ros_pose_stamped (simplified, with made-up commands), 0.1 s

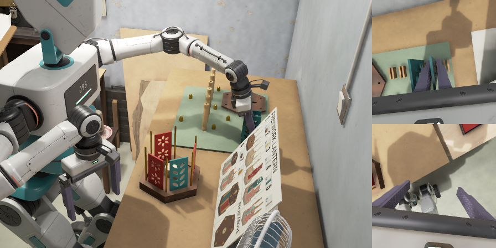R 319 -299 147, 0 0 -100, -50 -87 0, 128. L 672 271 74, 33 10 -94, 12 -99 -6, 15. Base. Camera 735 -1008 948, -20 80 -56, 96 27 4
right_pose: {position: {x: 0.3185, y: -0.2990, z: 0.1475}, orientation: {x: -0.966, y: 0.258, z: -0.001, w: 0.001}}
right_gripper: {position: 0.1280}
left_pose: {position: {x: 0.6718, y: 0.2706, z: 0.0744}, orientation: {x: -0.983, y: -0.056, z: -0.170, w: 0.040}}
left_gripper: {position: 0.0147}
base: {forward: 0.0000, left: 0.0000, turn_left: 0.000}

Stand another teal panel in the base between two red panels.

left_pose: {position: {x: 0.6717, y: 0.2707, z: 0.0744}, orientation: {x: -0.983, y: -0.052, z: -0.170, w: 0.039}}
left_gripper: {position: 0.0000}
